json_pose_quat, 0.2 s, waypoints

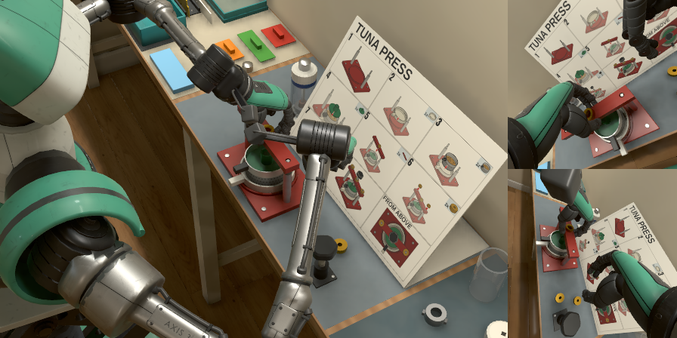R 465 -179 169, 0 -1 -100, 64 76 -1, 34, tips 15 22 124, 23 71 126, 6 71 125, -10 40 66, -21 39 60. L 465 -12 124, 0 2 -100, -100 0 0, 24, tips 15 -28 124, 23 -66 125, 6 -67 125, -10 -42 56, -22 -42 51. Base. Camera 21 -823 1041, 30 60 -74, 89 -46 -1
{"right": {"position": [0.465, -0.179, 0.169], "rotation": [0.001, -0.343, -0.939, 0.004], "gripper": 0.034, "thumb": [0.015, 0.022, 0.124], "index": [0.023, 0.071, 0.126], "middle": [0.006, 0.071, 0.125], "ring": [-0.010, 0.040, 0.066], "little": [-0.021, 0.039, 0.060]}, "left": {"position": [0.465, -0.012, 0.124], "rotation": [0.009, -0.709, 0.705, 0.007], "gripper": 0.024, "thumb": [0.015, -0.028, 0.124], "index": [0.023, -0.066, 0.125], "middle": [0.006, -0.067, 0.125], "ring": [-0.010, -0.042, 0.056], "little": [-0.022, -0.042, 0.051]}, "base": [0.000, 0.000, 0.000]}

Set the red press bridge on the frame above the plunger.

{"right": {"position": [0.465, -0.178, 0.169], "ring": [-0.010, 0.041, 0.065], "little": [-0.021, 0.039, 0.059]}, "left": {"position": [0.465, -0.012, 0.119], "gripper": 0.009, "thumb": [0.018, -0.059, 0.111], "index": [0.021, -0.048, 0.119], "middle": [0.005, -0.050, 0.118], "ring": [-0.011, -0.042, 0.057]}}
